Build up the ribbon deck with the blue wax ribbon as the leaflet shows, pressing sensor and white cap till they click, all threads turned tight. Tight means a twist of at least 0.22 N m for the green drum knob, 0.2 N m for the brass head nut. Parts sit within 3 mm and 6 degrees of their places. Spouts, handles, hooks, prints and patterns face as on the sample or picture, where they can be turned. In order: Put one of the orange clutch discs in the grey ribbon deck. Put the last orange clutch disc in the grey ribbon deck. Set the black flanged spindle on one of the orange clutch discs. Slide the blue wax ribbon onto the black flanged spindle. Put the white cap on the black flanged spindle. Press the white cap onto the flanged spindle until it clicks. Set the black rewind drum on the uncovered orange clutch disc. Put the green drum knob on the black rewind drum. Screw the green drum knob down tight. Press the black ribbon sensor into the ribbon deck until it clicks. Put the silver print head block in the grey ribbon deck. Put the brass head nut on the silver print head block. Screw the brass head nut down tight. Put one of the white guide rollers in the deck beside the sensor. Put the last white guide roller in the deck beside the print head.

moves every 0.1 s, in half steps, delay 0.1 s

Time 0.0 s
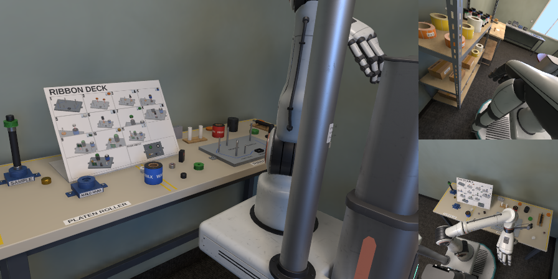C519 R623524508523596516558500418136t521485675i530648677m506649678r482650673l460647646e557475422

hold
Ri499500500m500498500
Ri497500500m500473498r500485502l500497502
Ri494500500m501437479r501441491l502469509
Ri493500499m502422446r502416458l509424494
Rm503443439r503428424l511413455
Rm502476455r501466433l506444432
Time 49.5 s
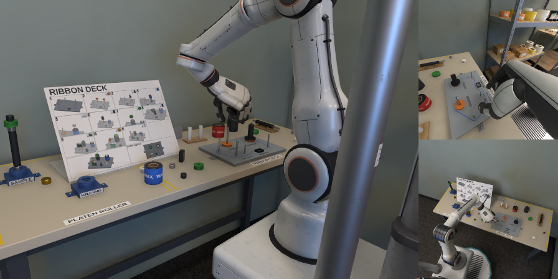C519 R530573529505588547599500490030t521531677i522602678m509562605r486557594l470555585e552478423

hold
hold
hold
hold
hold
R488502485500498500500t500496500i500504500
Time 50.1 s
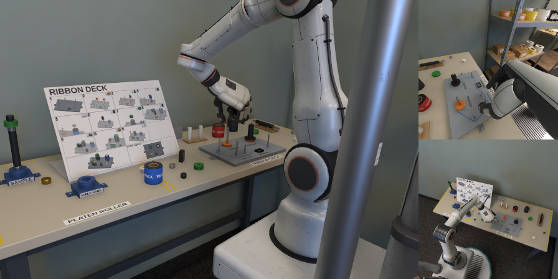C519 R530573529505588547599500490030t521531677i522602678m509562605r486557594l470555585e552478423

R472508469500494500500t500491500i500509500
R456512453500490500500
R444514443500488500500
R435518434500484500500
R430520428498480500500
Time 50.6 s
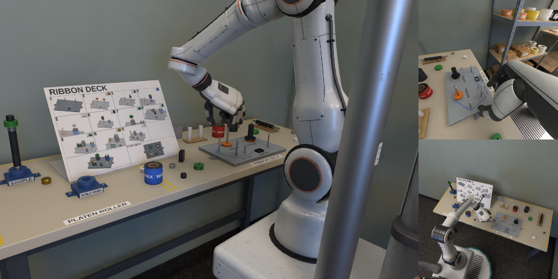C519 R519576518502588547600499498042t521522677i522611678m509562605r486557594l470555585e552477418

R428520428498480502500
R428520428498478502500
R428520426498478502500
R428520426498478502500
R428520426498476502500
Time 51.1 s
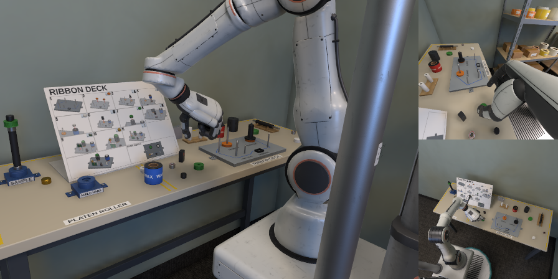C519 R499582499493588547599499517043t522522677i522611678m509562605r486557594l470555585e549477414

R428520426498476500500
R431520432496480501500
R433520436496482502500
R442516441498484502500
R451512450498486502500
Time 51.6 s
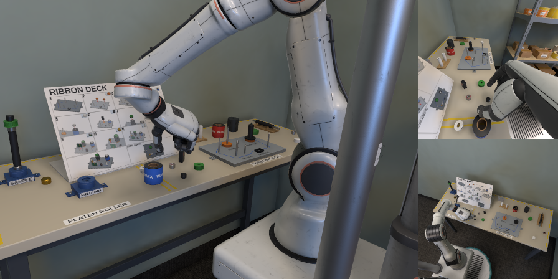C519 R479587480484588545594499535043t522522677i522611678m509562605r486557594l470555585e543478411

R459514461496488502500
R468516470496492502500
R479514480498496502500
R488512487
R495508495498498500500
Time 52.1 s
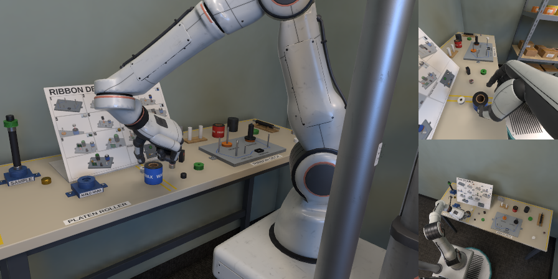C519 R469592471481588543591500541043t522522677i522611678m509562605r486557594l470555585e538480410

hold
hold
hold
hold
hold
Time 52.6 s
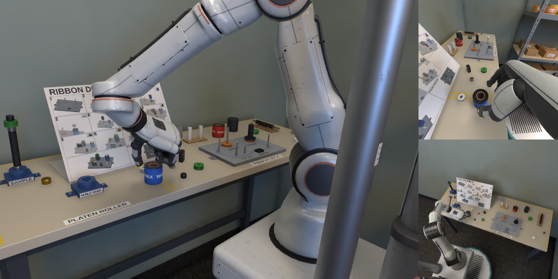C519 R469592471481588542591500542043t522522677i522611678m509562605r486557594l470555585e538480410

R502498504
hold
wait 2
R500508512
R495518525
R495528523
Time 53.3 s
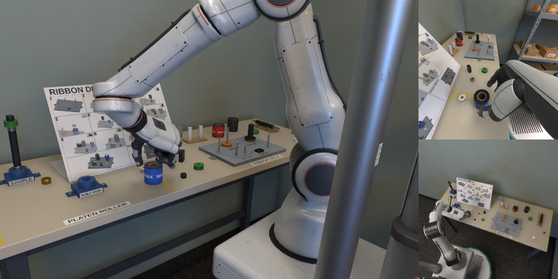C519 R469594474481588542591500542043t522522677i522611678m509562605r486557594l470555585e536481411

R498532512
R501530506
R502522502
R502512500
hold
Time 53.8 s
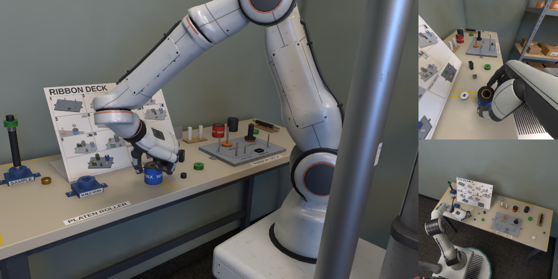C519 R468601475481588543591500542043t522522677i522611678m509562605r486557594l470555585e531483412

hold
hold
Rt500507500i500494500
hold
hold
Rt500505500i500494500
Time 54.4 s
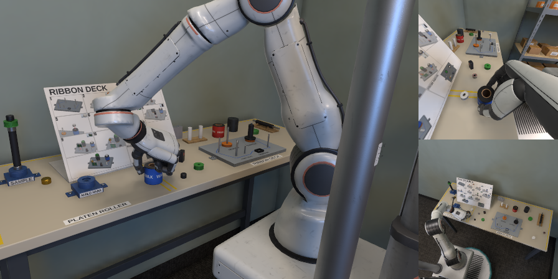C519 R468601475481588542591500542034t522528677i522605678m509562605r486557594l470555585e532482412

Rt500504500i500494500
Rt500499500i500494500
Rt500504499i500494499m500500499r500500499
Rt501513498i501487497m500500496r500501496l500501497
Rt501523495i502480495m500499495r500500496l501500496
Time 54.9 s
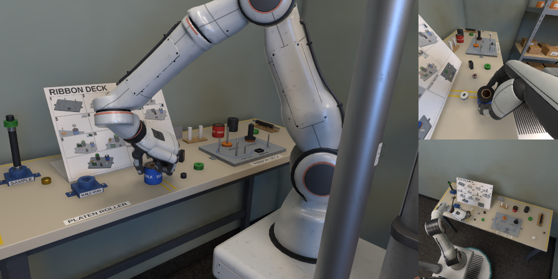C519 R468601475481588542591500542031t521529677i522601678m509562604r486557593l470556584e532482412

Rt502524495i503479495m500500495r500500496l501501496
Rt502525495i503478495m500500495r500500496l501501496
Rm500500495r500500496
Rm500500496r500501496l501501497
Rm500500496r499501496l500501497
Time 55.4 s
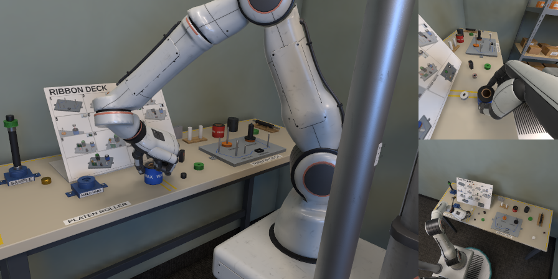C519 R468601475481588542591500542029t522531677i522601678m509562596r486557586l470557578e532482412

Ri502477494m500500496r499501496l500501497
R504488499
R504468499m500501496r500501497l500501497
R507446505502504502500
R514428514500508500500
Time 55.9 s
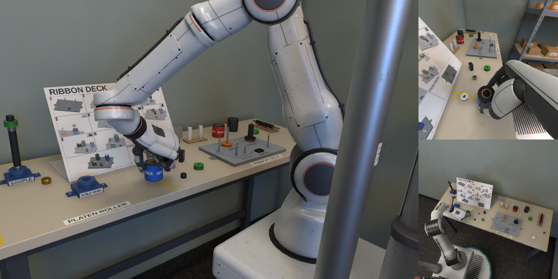C519 R468595476480588543591500541029t521531677i521601678m509563590r486559581l469559574e535481412

R526420527500510500500m500501499r500502498l500500499
R536420542500510500500
R547428555502512500500
R557438565502514500500
R561454571502516500500
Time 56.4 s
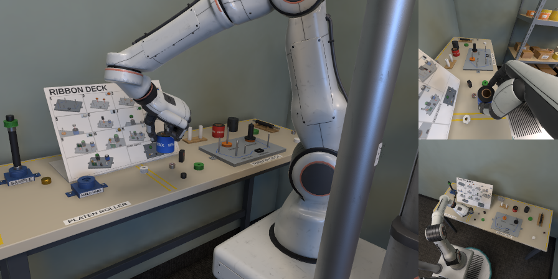C519 R480574490485588544595501530030t522531677i521601678m509564589r486560579l469559573e547477412

R566464574502516500500
R566472576502516498500
R569478580502516498500
R567484580502516500500
R569488580502518500500
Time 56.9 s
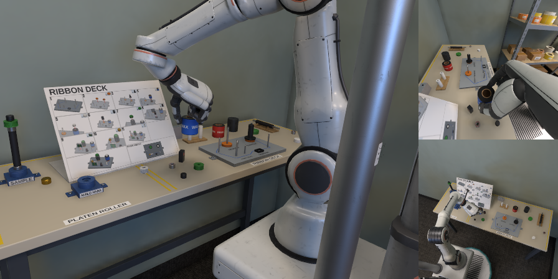C519 R497568509491589545598501518030t522531677i521601678m509564589r486560579l469559573e551477415

R569492580502518498500
R569494582504516498500
R569496582504516498500
R569498580502518500500
R569500580502518500500
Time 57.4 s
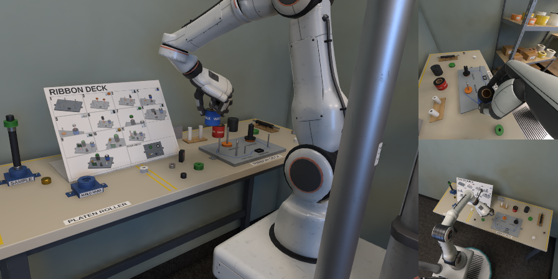C519 R516567531498589546600501502030t522531677i521601678m509564589r486560579l469559573e550478423

R569500580502516498500
R569500580502516498500
R567500580502516500500
R567498580502514500500
R569498580504514499500
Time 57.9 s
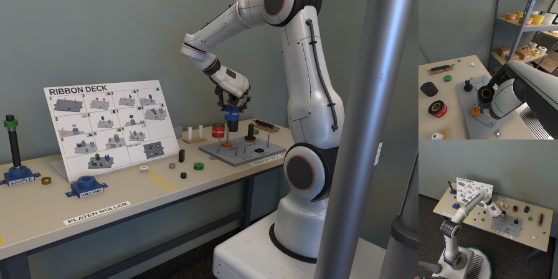C519 R534567552505589545599500487030t522531677i521601678m509564589r486560579l469559573e548483437

R566502578504514499500t501524495r499501500
R562508573502512498500
R557514565502510498500
R549520556502508500500
R538524544504506499500
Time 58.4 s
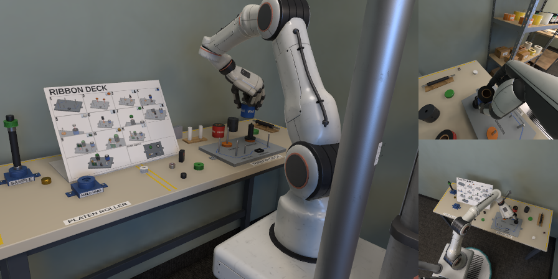C519 R551570571511589545597500477030t521531677i521601678m509564589r485561580l469559573e548491452

R526530529504504499500
R514530516502504500500
R507526507
R502516500
hold
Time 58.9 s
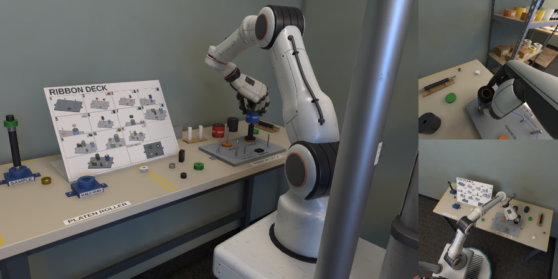C519 R555578576512588545596500474030t521531677i521601678m509564589r485561580l469559573e548495457

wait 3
R500498498
hold
R498498496
hold
hold
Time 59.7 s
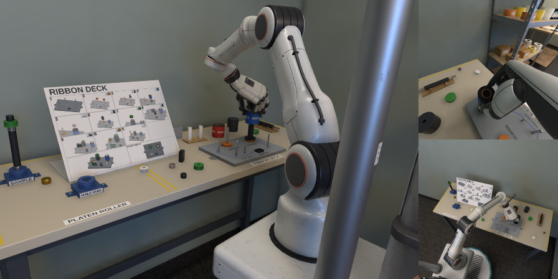C519 R555578576512588545597500474030t521531677i521601678m509564589r485561580l469559573e548495457

hold
R502498498
R500502498
R500506498500500498500
R500508498
R500506498
R502506498
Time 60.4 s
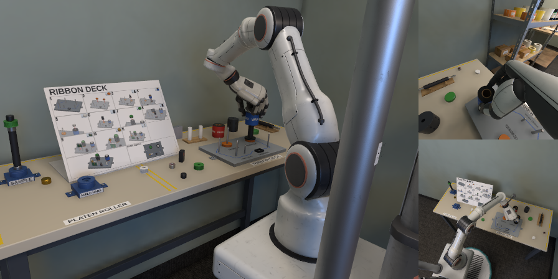C519 R555580576513588545597499474030t521531677i521601678m509564589r485561580l469559573e547495458

R500506498
R500508498
R502510498
R502496498
hold
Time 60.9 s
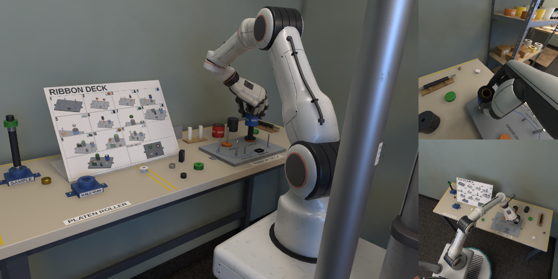C519 R555580576513588545597500474030t522531677i521601678m509564589r485561580l469559573e547495458

hold
hold
hold
hold
R502498498
R506498497
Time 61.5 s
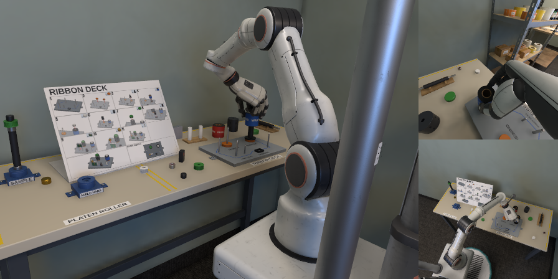C519 R555580576513588545597499474030t521531677i521601678m509564589r485561580l469559573e547495458

hold
R504500498
R500500498
R494500499
R492500499
R496502499
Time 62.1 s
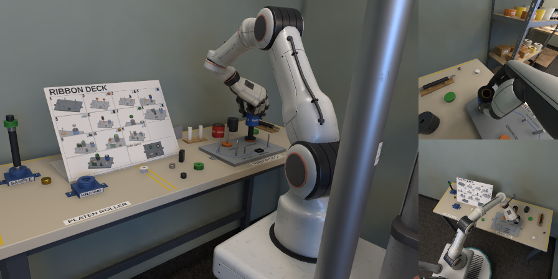C519 R554580576513588545597499474030t521531677i521601678m509564589r485561580l469559573e547496458

hold
R504506498
R504508498
R502498498
R500498500
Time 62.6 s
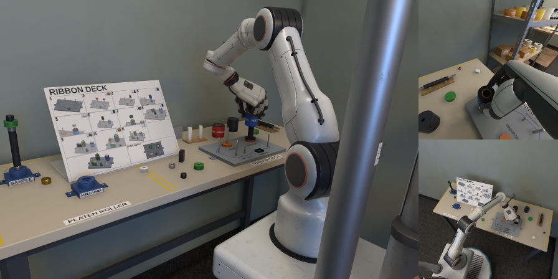C519 R554580576513588545597499474030t522530677i521600678m509564589r485561580l469559573e547495458

hold
hold
Rt500524495i503478495
hold
hold
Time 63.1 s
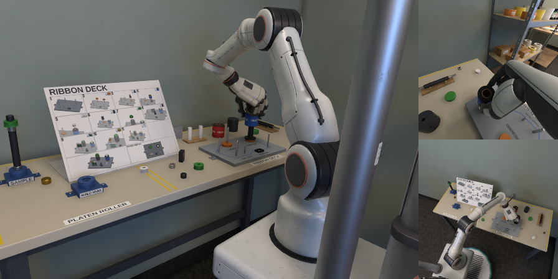C519 R554580576513588545597499474030t521531677i522601678m509564589r485561580l469559573e547496458

R500498498
R500494498
R502494498
R503494496
R503498496
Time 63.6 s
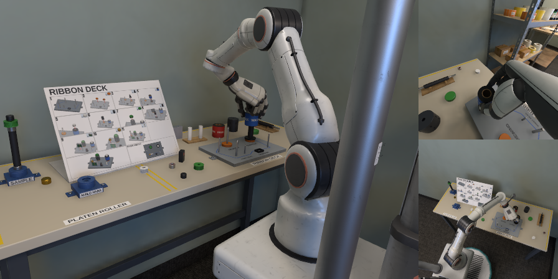C519 R554580576513588545597499474030t520531677i522601678m509564589r485561580l469559573e547495458

R503504496
R502508498
R500498498
hold
R502498498t503524495
